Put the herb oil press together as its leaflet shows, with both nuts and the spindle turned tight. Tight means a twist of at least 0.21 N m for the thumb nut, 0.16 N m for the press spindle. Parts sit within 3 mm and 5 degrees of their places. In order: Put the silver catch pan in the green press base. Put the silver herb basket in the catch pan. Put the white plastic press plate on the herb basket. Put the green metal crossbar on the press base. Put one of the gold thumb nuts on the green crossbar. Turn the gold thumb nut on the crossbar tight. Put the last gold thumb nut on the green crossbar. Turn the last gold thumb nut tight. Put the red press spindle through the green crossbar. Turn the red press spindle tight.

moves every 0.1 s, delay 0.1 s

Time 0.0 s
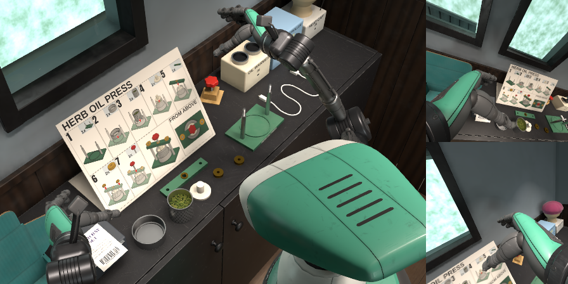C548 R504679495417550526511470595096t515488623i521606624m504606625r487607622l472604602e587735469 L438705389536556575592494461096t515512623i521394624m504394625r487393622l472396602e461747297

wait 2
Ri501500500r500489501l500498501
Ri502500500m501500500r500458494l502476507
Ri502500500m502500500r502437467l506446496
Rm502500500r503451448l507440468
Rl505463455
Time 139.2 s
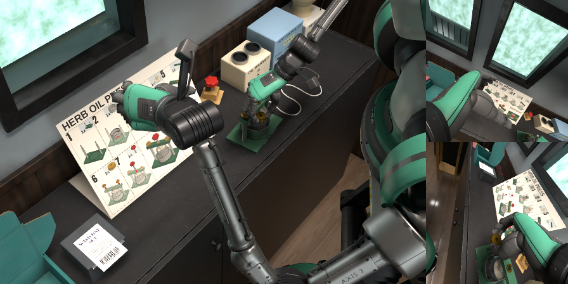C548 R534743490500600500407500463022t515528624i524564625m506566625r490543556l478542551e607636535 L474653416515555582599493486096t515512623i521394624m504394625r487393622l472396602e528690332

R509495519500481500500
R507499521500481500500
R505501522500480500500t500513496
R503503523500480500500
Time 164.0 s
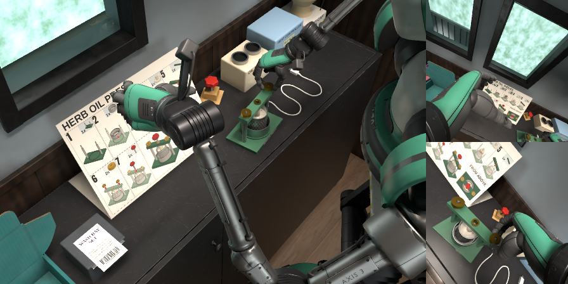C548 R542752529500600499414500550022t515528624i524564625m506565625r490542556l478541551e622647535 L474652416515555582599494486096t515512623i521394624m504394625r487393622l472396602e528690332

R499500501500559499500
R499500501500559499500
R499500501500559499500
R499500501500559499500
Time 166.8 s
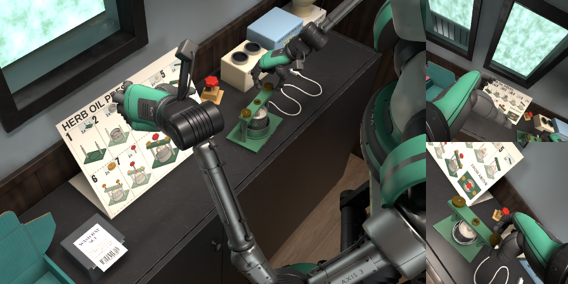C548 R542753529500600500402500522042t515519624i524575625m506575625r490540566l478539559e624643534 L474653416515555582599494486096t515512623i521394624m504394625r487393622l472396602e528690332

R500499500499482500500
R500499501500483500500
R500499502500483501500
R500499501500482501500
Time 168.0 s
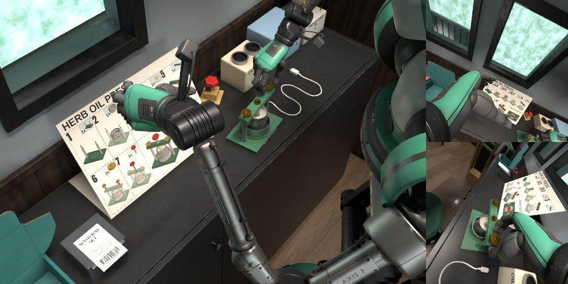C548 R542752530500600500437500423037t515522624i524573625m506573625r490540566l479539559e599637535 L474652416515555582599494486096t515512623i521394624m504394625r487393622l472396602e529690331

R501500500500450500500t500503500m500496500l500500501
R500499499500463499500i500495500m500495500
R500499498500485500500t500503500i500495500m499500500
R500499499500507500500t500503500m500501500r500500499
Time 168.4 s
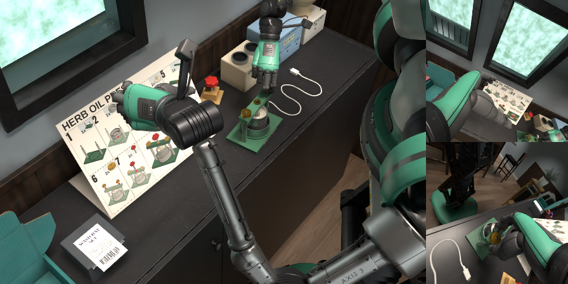C548 R542752530500600500495500400029t515525624i524569625m506569625r490540567l479539560e588640533 L474653416515556582599493486096t515512623i521394624m504394625r487393622l472396602e529690331

R501500500500529500500t500503500i500501500
R501500500500546500500i499498499m500497499e535492505
R500500499499556500500t500506499i499496499m500495499r500500497l500500497
R499500499499558501500t500508498i499494499m500493499l501500497
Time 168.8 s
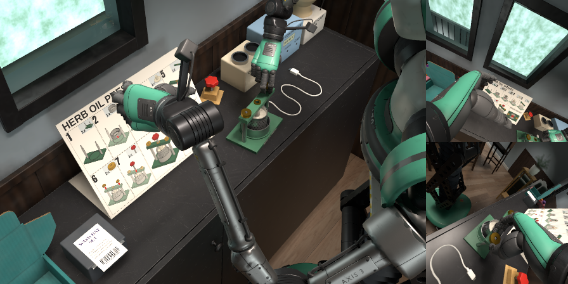C548 R543752530500600500451500413026t515527624i524567625m506568625r490540566l479539560e600638535 L474652416515555582599494486096t515512623i521394624m504394625r487393622l472396602e528690332

R499499500500551501500t501509498i499494499m500494499r500500497
R499500500500539500500t501511497i499494499m500495498r500500497l501501497
R499500501500531500500t501513496i499494498m500494497
R499500501500528500500t501511497m500495498r500500497l500500498
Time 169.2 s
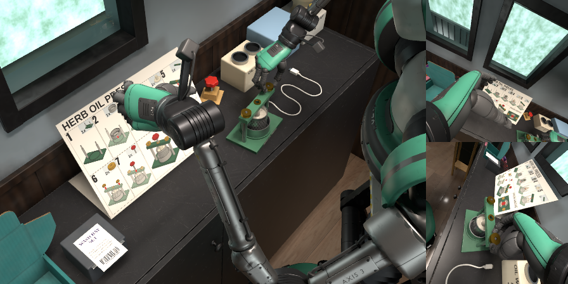C548 R542752529500600499408500462023t515528624i524565625m506566625r490540562l479540556e611636535 L474652416515555582599494486096t515512623i521394624m504394625r487393622l472396602e528690332

R500500501500527500500t501509498i499496499m500497499r500500497l500500498
R500500501500524500500l500500498
R499500500500523499500r500501497l500501498
R499500500501522499500l500501498e512511499
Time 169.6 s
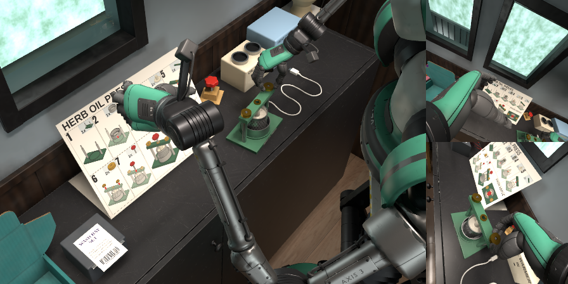C548 R542752529500600499400500498023t515528624i524566625m506567625r490540558l479540553e621641534 L474652416515555582599494486096t515512623i521394624m504394625r487393622l472396602e528690332

R499500500501522500500
R499500501500527500500r499501499l500501499
R498500501500540500500t501510498i499495499m500496499
R499500501500552500500t501512497i499494499m500495499r500502499
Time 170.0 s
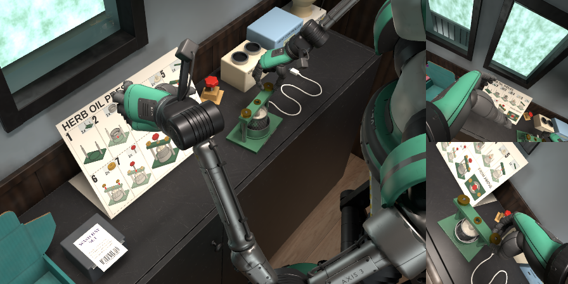C548 R542752529500600499406501534024t515528624i523565625m506566625r490541556l478541551e623645534 L474652416515555582599494486096t515512623i521394624m504394625r487393622l472396602e528690332

R499500501500557500500t501514496i499494498m500495498
R499500501500559500500
R499500501500559499500t502516496i499492498m499493498
R499500501500559499500
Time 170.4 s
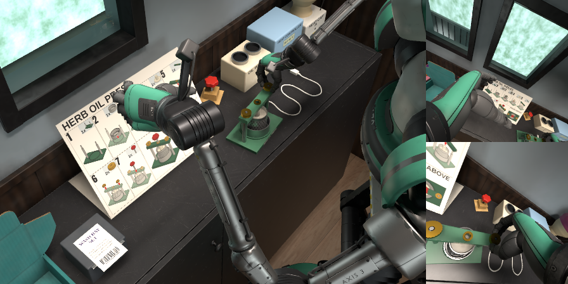C548 R542752530499600499459500591023t515528624i523565625m506566625r490543556l478542551e615657536 L474652416515555582599494486096t515512623i521394624m504394625r487393622l472396602e528690332

R499500501500559499500
R500500501500556499500t501511498i500496499m500496499
R500500500500544499500t500503500i500499500m500499500
R500500500499526499500t500499500i500501500m500501500
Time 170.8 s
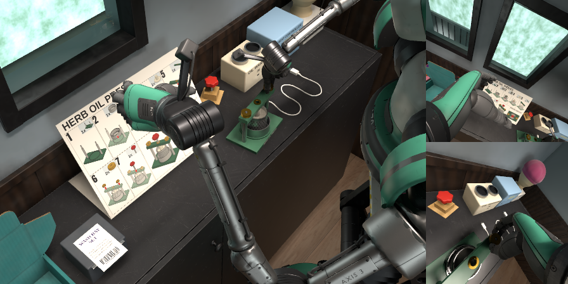C548 R542752530499600500536500593023t514527624i524564625m506566625r490543556l478542551e603669534 L474652416515555582599494486096t515512623i521394624m504394625r487393622l472396602e528690332

R500500500499502499500i499502500m500502500
R500500500500481500500t501498499i499502499m500502499
R501500500500461500500t501498500i500503500m500502500
R501500500500448500500t500493500i500507500m500506500r500499502l500499501
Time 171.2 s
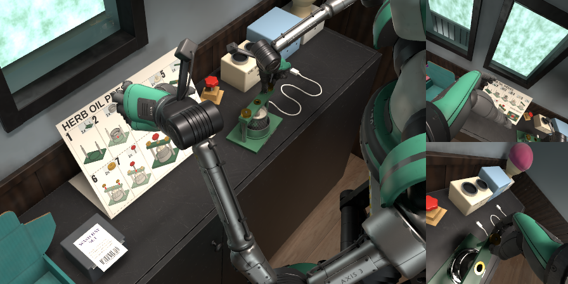C548 R541752530500600500532500595028t515525624i523567625m506568625r490543556l478542551e606667535 L474652416515555582599494486096t515512623i521394624m504394625r487393622l472396602e528690332

R501500500500441500500t500494500i500507500m501506500r500497503l500499503
R501500499500440501500i500505500r500498506l500499503
R501500499500440501500r500499504l501498506
R501499499500440501500m500501500
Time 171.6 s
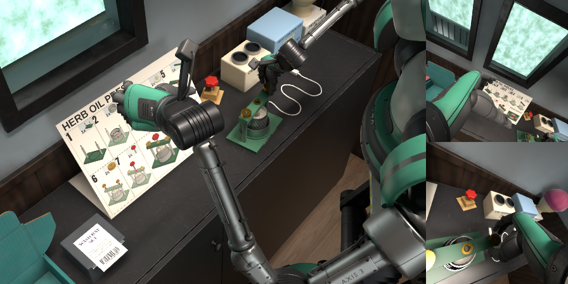C548 R542753530500600500453500589040t515519624i523574625m506574625r490540560l478540554e618652536 L474652416515555582599494486096t515512623i521394624m504394625r487393622l472396602e528690332

R500499499500440500500r500500502l500500503
R501499500500445500500r500500502l500500502
R501499500500458501500r500500502
R501499501500470501500r500500502
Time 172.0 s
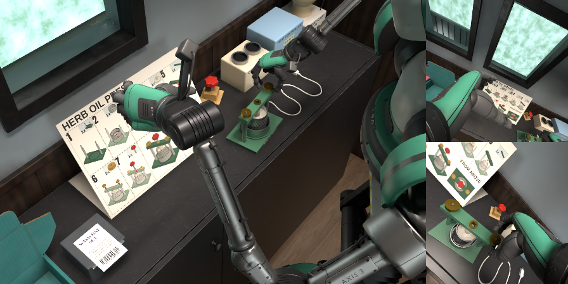C548 R542753529501600500404501529041t515519624i523574625m506575625r490540563l478539559e622643534 L474652416515555582599494486096t515512623i521394624m504394625r487393622l472396602e528690332

R501500501500476500500r500500502
R500499501500477500500r500500502
R500499501499478501500
R499499501499476501500
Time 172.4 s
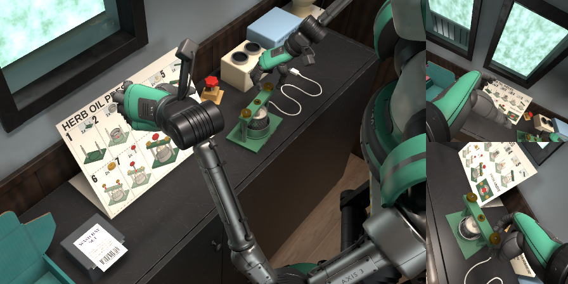C548 R542752530500600500400500494041t515519624i523574625m506575625r490540566l478539559e618638535 L474652416515555582599494486096t515512623i521394624m504394625r487393622l472396602e528690332

R499500500500473501500
R500500499500472500500
R501500499500470500500t500502500i500498500m500498500
R501500500500461500500t500503500i500499500m500499500e481507502
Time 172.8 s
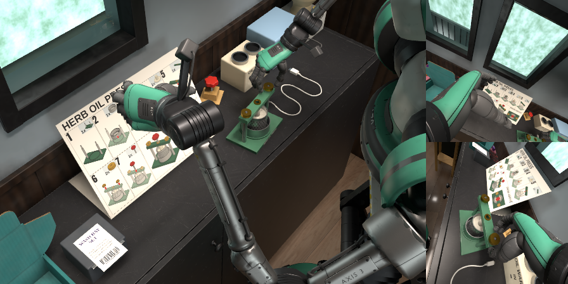C548 R542752530499600500409500458041t515519624i523574625m506575625r490540566l479539559e608635535 L474652416515556582599494486096t515512623i521394624m504394625r487393622l472396602e528690332

R501500500500450500500t501508499i500497499m500497499r500500498l500500499
R502500502501444499500t500503500i500497500m500497500r499500500l500500501e472516501
R502500502501443499500t500503500i500497500m500496500r500500501l500500501
R500500499500453499500t500502501i500497501m500497501r500500501
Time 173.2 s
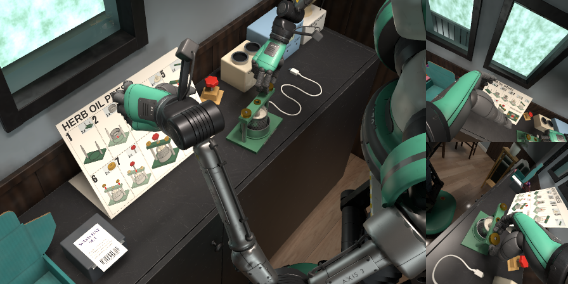C548 R543753530499600501459500409032t515524624i523571625m506571625r490540565l478539559e597641535 L474652416515556582599494486096t515512623i521394624m504394625r487393622l472396602e528690332

R499499498499468500500i500496500m500501500
R500499498499492500500t500503500i500496500
R501499499500513500500t500503499i500498499m500497499l501500499
R501499500500533500500t500508498i500497499m500494499r500500498l501500498
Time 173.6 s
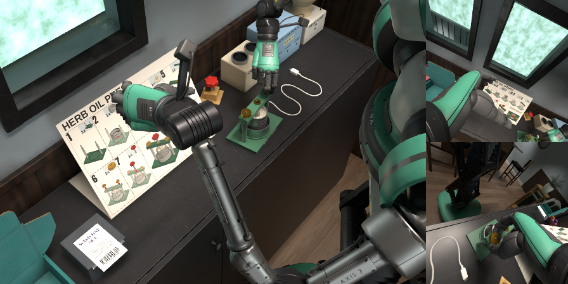C548 R542753530500600500491500400028t515527624i524567625m506571625r490540566l478539560e593642535 L474653416515555582599493486096t515512623i521394624m504394625r487393622l472396602e528690332

R500500500499546500500r500500497l501500497e536493504
R499500499499554500500t501504499r500500497e532486501
R499500499500557500500t502505499i499496499m500496499r500500497l501500497
R499500499500551500500t502508498r500500497
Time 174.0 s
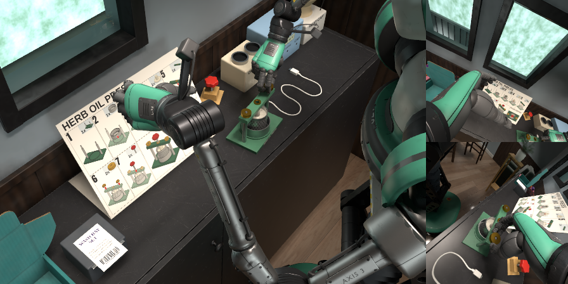C548 R542752530500600500432500426024t515528624i524567625m506568625r490540563l479539557e606637535 L475652416515555582599494486096t515512623i521394624m504394625r487393622l472396602e529690332

R499500500500541500500t501510497i499496499r500500497l500500498
R499500500500533500500t501512497i499495499m500496499r500500497l500500498
R499500500500531500500t502514497l500500498
R499500500501529500500i499495499m499495499r500501497l500501498
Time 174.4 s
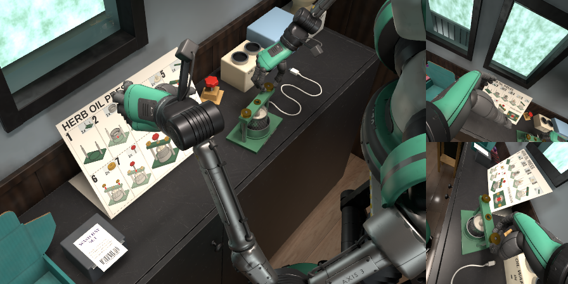C548 R542753529500600499403500476023t515528624i524566625m507567624r490540559l479539554e615637535 L474652416515555582599494486096t515512623i521394624m504394625r487393622l472396602e528690332

R499500500501527500500t502514496i499493498m499494498e523514499
R499500500500527500500l500501499
R498500500500527500500r499501499l500501499
R498500501501536500500
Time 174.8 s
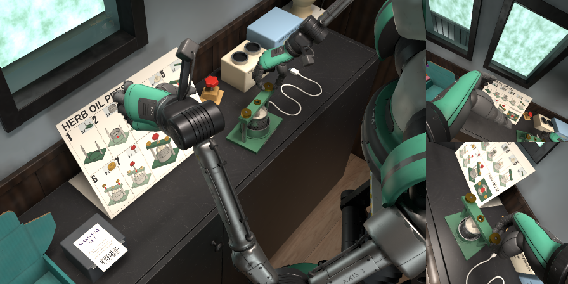C548 R543752529500600499401500516022t515529624i524566625m506567625r490541557l479540552e622642534 L474652416515555582599494486096t515512623i521394624m504394625r487393622l472396602e529690331

R498500501501548500500
R498500501500556500500t503514496i499494499r500502499l500501499
R498500501500558500500
R498500502500559499500
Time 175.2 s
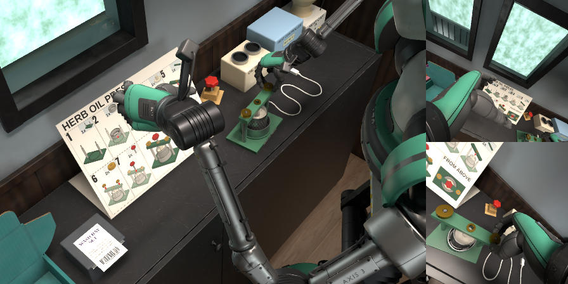C548 R542752529499600499433501574022t515529624i524566625m506566624r490542556l478542551e618651536 L474652416515555582599494486096t515512623i521394624m504394625r487393622l472396602e529690331

R498500502500559499500
R499500502500559499500
R499500501501559499500t502513497i499495499m500495499
R499500501500550499500t501506499i500498500m500498500
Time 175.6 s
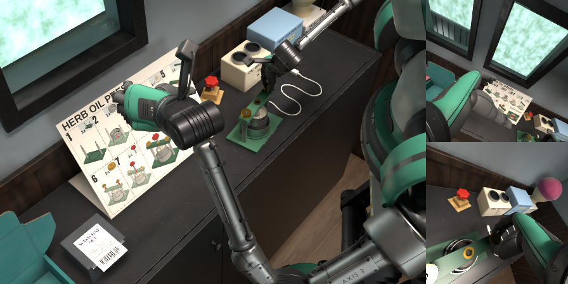C548 R542752530499600499510501600022t515528624i524565625m506566624r490543556l478542551e607666535 L474652416515555582599494486096t515512623i521394624m504394625r487393622l472396602e529690331

R500500501500536499500t500499500i500500499m500500499
R500500501500521499500i500501500m500501500
Rt500498500i500502500m500502500
Rt500498500i500502500m500502500
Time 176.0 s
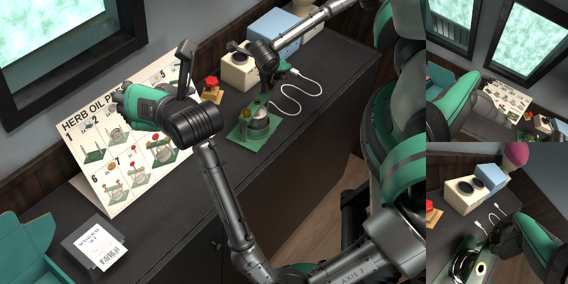C548 R542752530500600500552500585026t514526624i524567625m506568625r490543556l478542551e601671533 L474652416515556582599494486096t515512623i521394624m504394625r487393622l472396602e529690331

Rt501496500i500504500m500504500
Rt501493500i500506500m500506500r500498504l500498504
Ri500506500r500499503l500499503
Rr500498506l501498506
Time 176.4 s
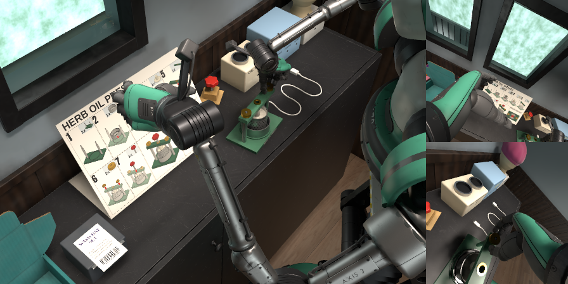C548 R542752530500600500552500585037t515521624i524572625m506573625r490542558l478541553e601671533 L474652416515555582599494486096t515512623i521394624m504394625r487393622l472396602e529690331

R500500500500496500500r500500504l501500503
R500500500500487500500r500500504l500500503
R501500500500473500500r500500502l500500502
R500499500500457501500r500500502
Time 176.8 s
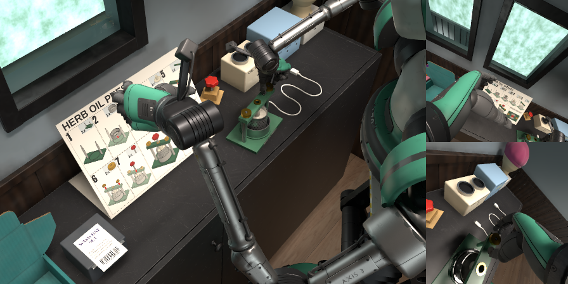C548 R542753530500600500542500591041t515519624i524575625m506574625r490541563l478540557e604669534 L474653416515555582599493486096t515512623i521394624m504394625r487393622l472396602e529690331

R501499500500446501500r500500502
R501499500500441501500l501500501
R501499499500441500500r500499501
R500499499500441500500r500499501
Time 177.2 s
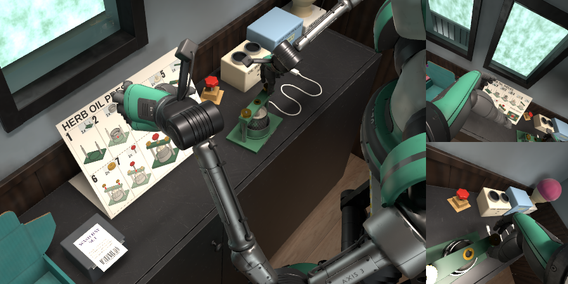C548 R542753530500600500468500595041t515519624i524575625m506574625r490541565l479540559e616655536 L474652416515555582599494486096t515512623i521394624m504394625r487393622l472396602e529690331

R500500499500441501500l500499501
R501499500500441501500
R502499501500446501500
R501499501500456501500
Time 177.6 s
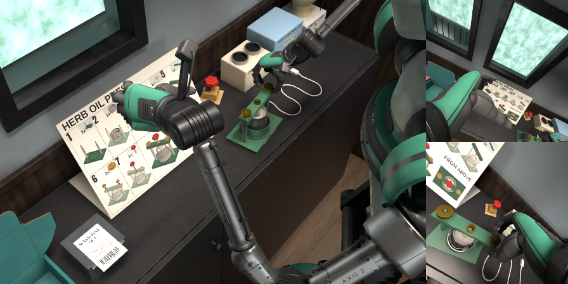C548 R542752529501600500409500541041t515519624i524575625m506574625r490540566l479539560e622643535 L474652416515555582599494486096t515512623i521394624m504394625r487393622l472396602e529690331

R501500500499465500500
R500499501499470500500
R499499501500469501500
R498499501500467501500e477491501
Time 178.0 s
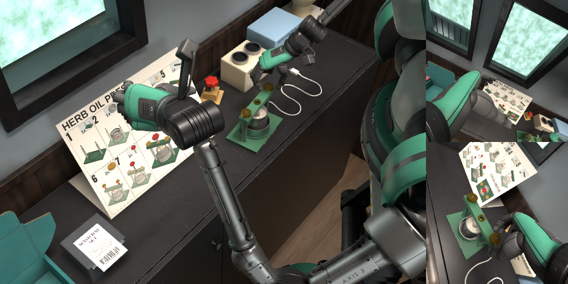C548 R543752530500600500400500492041t515519624i524575625m506574625r490540566l479539560e617638535 L474652416515555582599494486096t515512623i521394624m504394625r487393622l472396602e529690331

R499500500500465500500
R501500500500462500500t500503500i500497500m501498500
R501499499500456500500t500504500i500499500m501499500r500500499l500500499
R502500499500452500500t500501500r499500500l500501500
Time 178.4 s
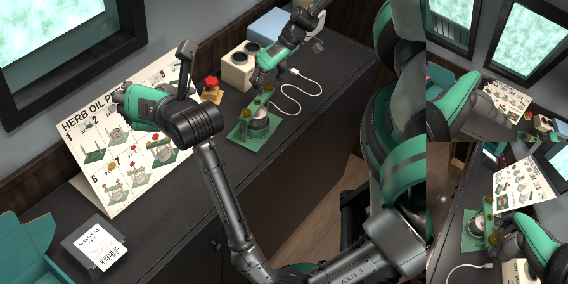C548 R542752530499600500418500443039t515520624i524573625m506573625r490540566l479539560e608639535 L474652416515555582599494486096t515512623i521394624m504394625r487393622l472396602e528690332

R502500501500455499500t500504500i500496500m500496500r499500500
R502499503500461499500r500500501e482517502
R501499502500464499500t500504500m500496500r501500500l501500500e467502498
R500499498500468500500t500503500i500496500m500501500
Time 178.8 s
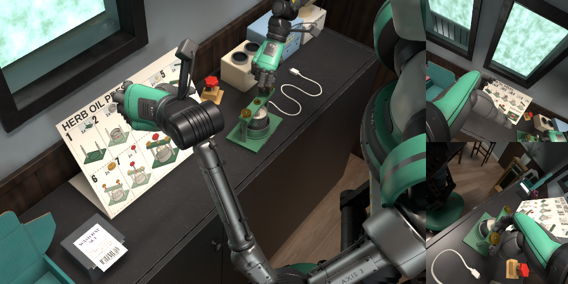C548 R543752530500600500466500406032t515524624i524570625m506571625r490540566l478540560e600644536 L474652416515556582599494486096t515512623i521394624m504394625r487393622l472396602e528690332

R499500498500473500500t500503500i500501500
R500499499499490500500t500501500i500501500m500500501
R500500500499510500500t500503499i500499500m500497500l500500499
R502500500500528500500t499500500i500499500m500499500l500499500
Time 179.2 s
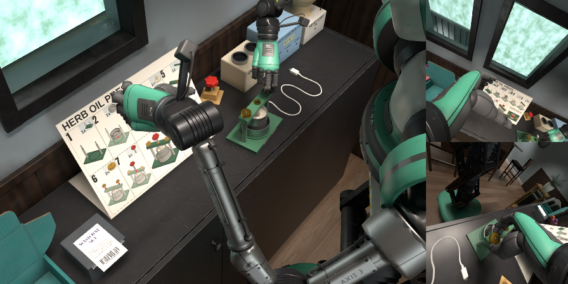C548 R542752530500600500492500400029t515527624i524570625m506571625r490540566l479539560e595644535 L474653416515555582599493486096t515512623i521394624m504394625r487393622l472396602e528690332

R501500499500538500500t500502500i500496500m500495500e537498503
R499500498500543500500t500501500i500499500m500498500e531492501
R498500498499548501500t501507498i499497499m500495498r500500498l500501498
R498500499499551501500t501513497i499495499m500494498r500500497l501500497
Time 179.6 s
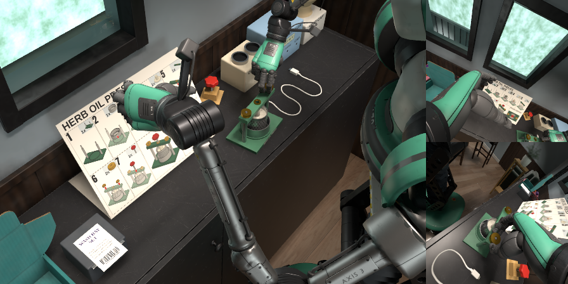C548 R542752530500600500442500419026t515527624i524568625m506568626r491540566l479539560e607641536 L475652416515555582599494486096t515512623i521394624m504394625r487393622l472396602e528690332

R499500499500548500500t502515496i499495499m500494498l501500497
R500499500500543499500t503516496i499495499r500500497l501500497
R500500500500540500500i499495499r500500497
R500500499500538500500m499495498l500500498
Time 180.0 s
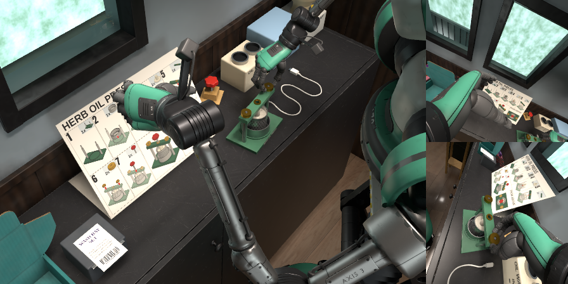C548 R542752530500600500404500472023t514528624i523567625m507566625r491540562l479539556e615637535 L474652416515555582599494486096t515512623i521394624m504394625r487393622l472396602e528690332

R499500498500536500500i499494498r499500497l500500498e521510499
R499500499500535500500l500500498
R498500500500541500500r500501497l500501498
R498500500500550500500
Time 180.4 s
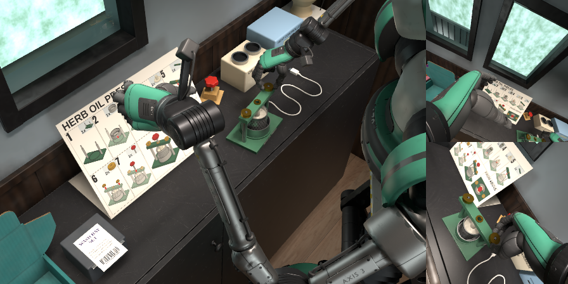C548 R543752530500600499403500523023t514528624i523567625m506566624r490540559l479539553e621642535 L475652416515555582599494486096t515512623i521394624m504394625r487393622l472396602e529690331

R498500500500556500500
R497500500500558500500i500494499m500495499r499501499l500501499
R497500501500559499500
R498500501500559499500
